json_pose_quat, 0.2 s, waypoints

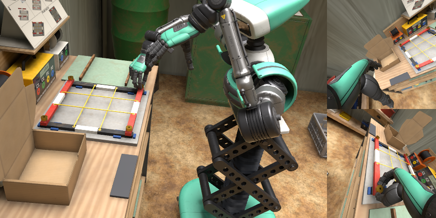R 475 -166 920, 0 0 -100, 54 84 0, 20, tips 15 29 124, 24 64 126, 6 64 126, -10 40 66, -22 39 59. L 413 323 1268, 0 0 -100, -100 0 0, 96, tips 15 12 123, 21 -106 124, 4 -106 125, -13 -107 122, -28 -104 102. Base. Camera 519 1203 1701, -10 -83 -55, -99 6 9
{"right": {"position": [0.475, -0.166, 0.920], "rotation": [0.001, 0.284, 0.959, -0.002], "gripper": 0.020, "thumb": [0.015, 0.029, 0.124], "index": [0.024, 0.064, 0.126], "middle": [0.006, 0.064, 0.126], "ring": [-0.010, 0.040, 0.066], "little": [-0.022, 0.039, 0.059]}, "left": {"position": [0.413, 0.323, 1.268], "rotation": [0.001, 0.707, -0.707, 0.002], "gripper": 0.096, "thumb": [0.015, 0.012, 0.123], "index": [0.021, -0.106, 0.124], "middle": [0.004, -0.106, 0.125], "ring": [-0.013, -0.107, 0.122], "little": [-0.028, -0.104, 0.102]}, "base": [0.000, 0.000, 0.000]}

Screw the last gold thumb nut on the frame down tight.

{"right": {"rotation": [0.000, 0.594, 0.804, -0.004], "gripper": 0.001, "thumb": [0.018, 0.055, 0.114], "index": [0.022, 0.049, 0.121], "middle": [0.005, 0.048, 0.119], "ring": [-0.010, 0.040, 0.062], "little": [-0.021, 0.039, 0.056]}, "left": {"rotation": [0.000, 0.707, -0.707, -0.001]}, "base": [0.000, 0.000, -0.001]}
